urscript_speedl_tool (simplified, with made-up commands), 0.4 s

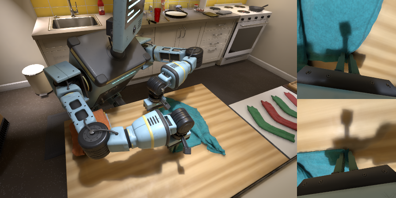R 140 633 350, 0 100 1, -88 0 -47, 12. L 54 632 553, 0 100 1, -89 0 -46, 12. Base. Camera 648, 3 68 73, 100 -4 0

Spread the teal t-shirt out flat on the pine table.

right: speedl(in_tool([-0.001, -0.010, -0.001, 0.00, 0.00, 0.00]), a=5)
right: rq_move(240)
left: speedl(in_tool([0.000, -0.009, -0.001, 0.01, 0.01, 0.00]), a=5)
left: rq_move(241)
set_base([0.000, 0.000, 0.000])
